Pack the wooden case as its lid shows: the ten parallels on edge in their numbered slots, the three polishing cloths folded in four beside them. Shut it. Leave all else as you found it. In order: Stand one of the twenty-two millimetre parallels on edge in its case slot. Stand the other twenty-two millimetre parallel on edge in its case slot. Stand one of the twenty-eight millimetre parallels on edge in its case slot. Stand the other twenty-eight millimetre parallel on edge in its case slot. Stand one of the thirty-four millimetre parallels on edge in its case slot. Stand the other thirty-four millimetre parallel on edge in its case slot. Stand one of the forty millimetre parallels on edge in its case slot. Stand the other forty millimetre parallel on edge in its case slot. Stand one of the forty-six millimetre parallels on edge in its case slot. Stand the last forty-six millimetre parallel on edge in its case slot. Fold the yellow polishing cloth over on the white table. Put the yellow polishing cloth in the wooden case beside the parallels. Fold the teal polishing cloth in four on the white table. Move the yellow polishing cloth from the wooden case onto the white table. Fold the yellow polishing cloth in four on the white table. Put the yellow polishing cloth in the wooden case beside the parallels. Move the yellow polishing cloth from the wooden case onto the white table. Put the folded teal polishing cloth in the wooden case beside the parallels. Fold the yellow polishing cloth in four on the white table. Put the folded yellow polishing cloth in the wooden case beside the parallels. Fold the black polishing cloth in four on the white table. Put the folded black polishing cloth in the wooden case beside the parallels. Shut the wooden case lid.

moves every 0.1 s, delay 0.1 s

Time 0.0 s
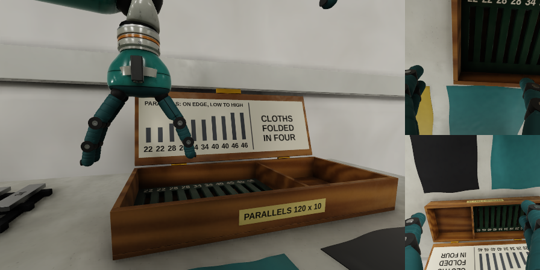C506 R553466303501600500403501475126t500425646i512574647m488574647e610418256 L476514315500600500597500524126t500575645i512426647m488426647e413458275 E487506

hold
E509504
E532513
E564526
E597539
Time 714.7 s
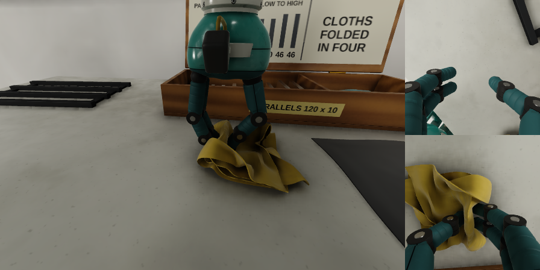C529 R509532302500600500402500519003t500485646i512505647m488505648e577448286 L416500312499600498562502578044t500531646i512470647m488471647e371436255 E508530

R504488500
R505487499t500510496
R506486499
R506485499500499500500
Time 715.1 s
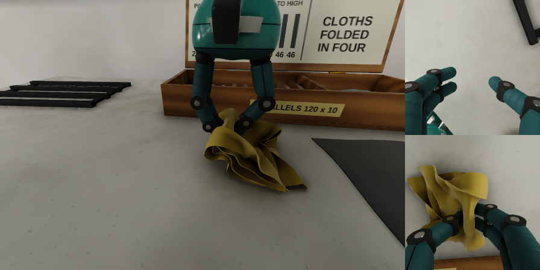C529 R511526302499600500402500519003t500485646i512505647m488505648e579445284 L416501312499600498562502579044t500531646i512470647m488471647e371436255 E508530

R506485499
R507484499e505488495
R507484500500500499500
R507485499
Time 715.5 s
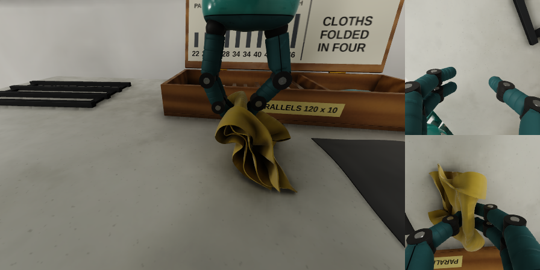C529 R513520302499600500402499518003t500485646i512505647m488505648e583441282 L416501312499600498562502578044t500531646i512470647m488471647e371436255 E508530

R507485500500499500500
R507484500
R507482501500499500500
R507481501500498499500
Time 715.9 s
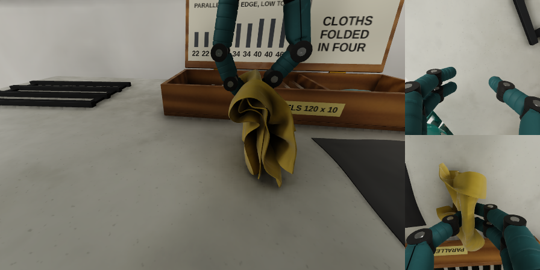C529 R516512301500600500402500517003t500485646i512505647m488505648e586437280 L416500312499600498562502578044t500531646i512470647m488471647e371436255 E508530

R508481501
R508482502500499500500
R507485502500499500500
R505488501500499500500e503492495
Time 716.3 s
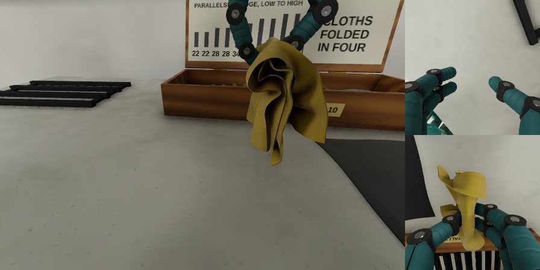C529 R520504302500600500401500515003t500485646i512505647m488505648e589434277 L416500312499600498562502579044t500531646i512470647m488471647e371436255 E508530

R503493500
R501496500
hold
R500499501
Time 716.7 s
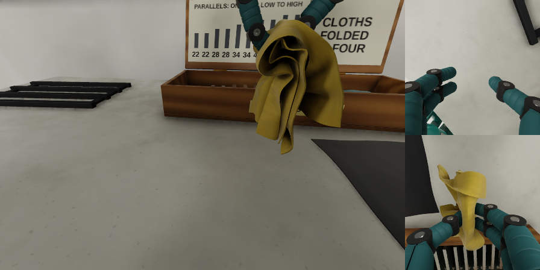C529 R521501302500600500401500514003t500485646i512505647m488505648e590432276 L416501312499600498562502579044t500531646i512470647m488471647e372436255 E508530

hold
hold
hold
hold
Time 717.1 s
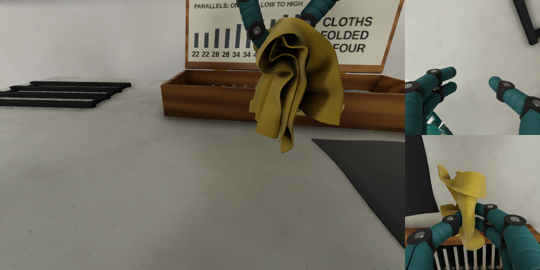C529 R521501302500600500401500514003t500485646i512505647m488505648e590432276 L416501312499600498562502578044t500531646i512470647m488471647e372436255 E508530

R502500500
R504498502
R509495505
R514492507
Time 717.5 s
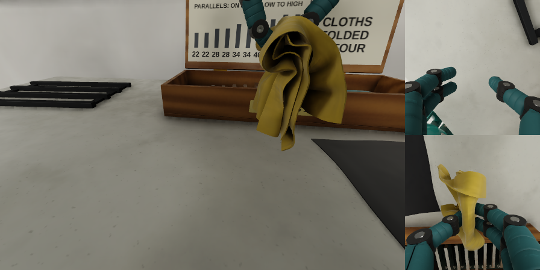C529 R523500303500600500401500514003t500485646i512505647m488505648e591432275 L416501312499600498562502578044t500531646i512470647m488471647e372436255 E508530

R519489510
R522487512
R523486513
R524486513
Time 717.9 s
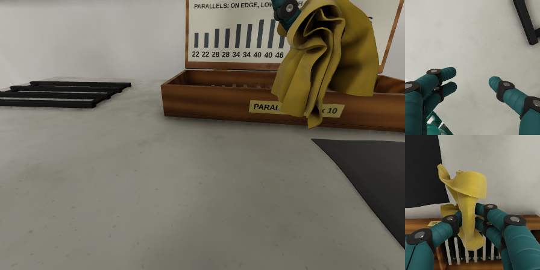C529 R531495307500600500401500514003t500485646i512505647m488505648e596432272 L416501312499600498562502578044t500531646i512470647m488471647e371436255 E508530

R525488513
R525490513e511497491
R526494514e509497492
R528496515e511503493
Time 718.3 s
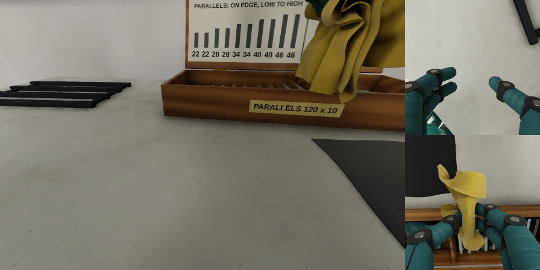C529 R542490313500600500401500514003t500485646i512505647m488505648e601431269 L416501312499600498562502579044t500531646i512470647m488471647e371436255 E508530

R529499515e511505494
R530500515e510504494
R529500515e509503494
R529499515
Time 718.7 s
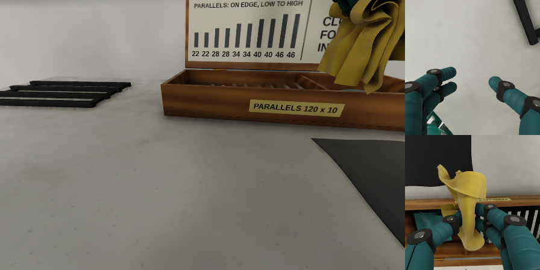C529 R555489320500600500401500515003t500485646i512505647m488505648e606432266 L416501312499600498562502578044t500531646i512470647m488471647e371436255 E508530

R529500515
R529500515
R529500515
R529500515
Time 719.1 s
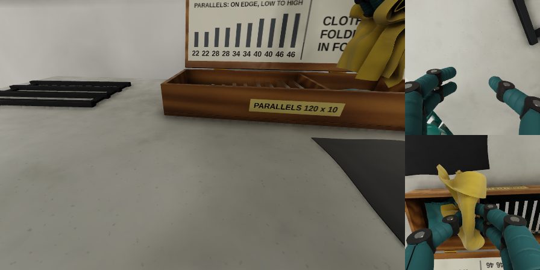C529 R568489326500600499401500514003t500485646i512505647m488505648e609434264 L416500312499600498562502578044t500531646i512470647m488471647e371436255 E508530

R529500515
R529500516501500500500
R529500515e500501501
R529500515
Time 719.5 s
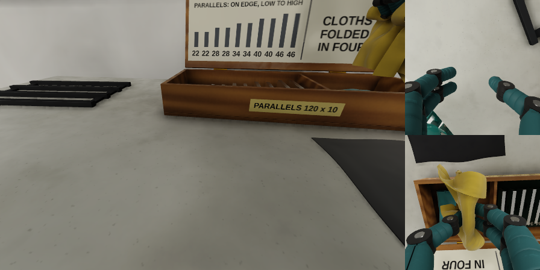C529 R581489333500600500401500514003t500485646i512505647m488505648e610436264 L416500312499600498562502579044t500531646i512470647m488471647e371436255 E508530

R528501514
R526504513
R523506511
R520508510
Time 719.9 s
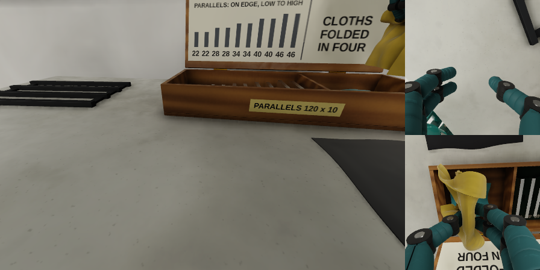C529 R594490338500600500401500514003t500485646i512505647m488505648e609438266 L416500312499600498562502579044t500531646i512470647m488471647e371436255 E508530

R519509509
R517509508
R515509507
R513511506
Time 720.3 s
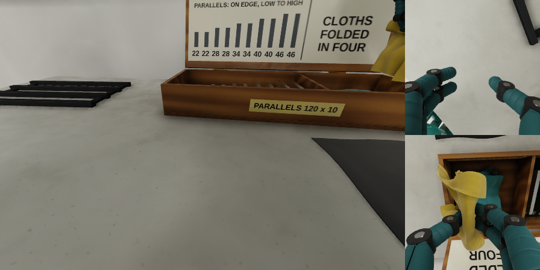C529 R602494342500600500401500514003t500485646i512505647m488505648e608441268 L416500312499600498562502578044t500531646i512470647m488471647e371436255 E508530

R508512504
R504513502
R501513501
R499513500
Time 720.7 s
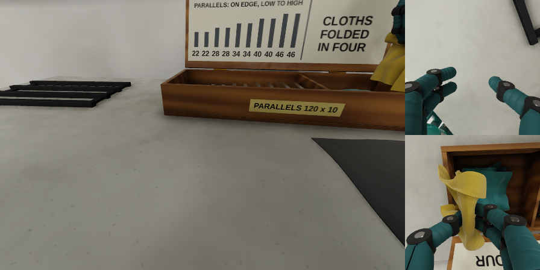C529 R605500343500600500401500514003t500485646i512505647m488505648e608444269 L416500312499600498562502578044t500531646i512470647m488471647e371436255 E508530

R496512500e501502499
R495512500e500501500
R493511501
R492511501
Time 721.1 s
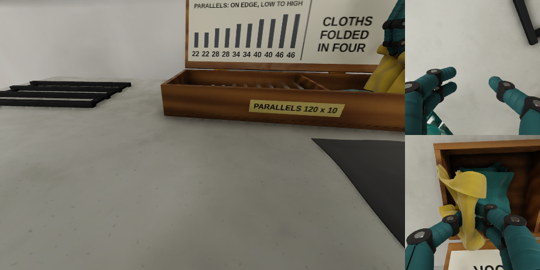C529 R603505343500600500401500514003t500485646i512505647m488505648e609446269 L416501312499600498562502579044t500531646i512470647m488471647e371436255 E508530

R491510501
R491510501
R492510501
R492510501
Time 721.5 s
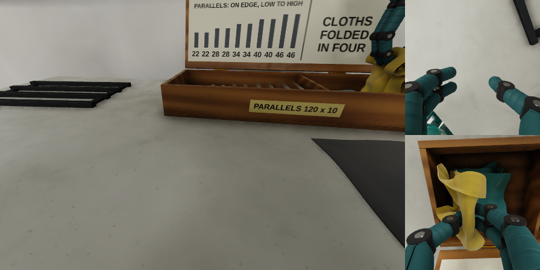C529 R600510344501600500401501514003t500485646i512505647m488505648e608448270 L416501312499600498562502578044t500531646i512470647m488471647e371436255 E508530

R491510501
R491509501
R491509502
R492509502
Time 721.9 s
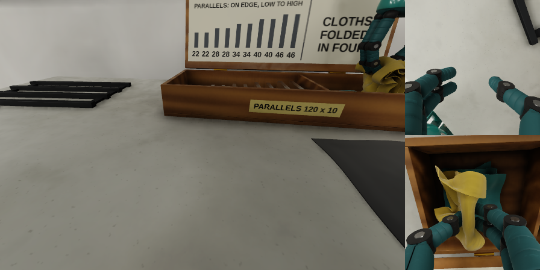C529 R596514344501600500401501514003t500485646i512505647m488505648e607450271 L416501312499600498562502578044t500531646i512470647m488471647e371436255 E508530

R493509501
R495507500
R496504500
hold
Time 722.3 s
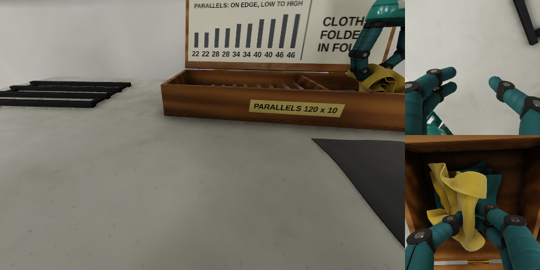C529 R593517345501600500401501514003t500485646i512505647m488505648e606452272 L416501312499600498562502578044t500531646i512470647m488471647e371436255 E508530

hold
R500500500
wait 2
E494499
E473497
E441493
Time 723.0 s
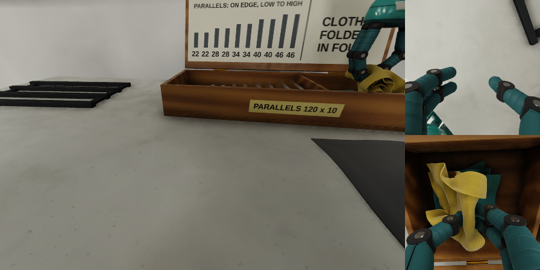C529 R592518345501600500401501514003t500485646i512505647m488505648e606452272 L416501312499600498562502579044t500531646i512470647m488471647e371436255 E508530

E411489
E395487
E401488
E426491
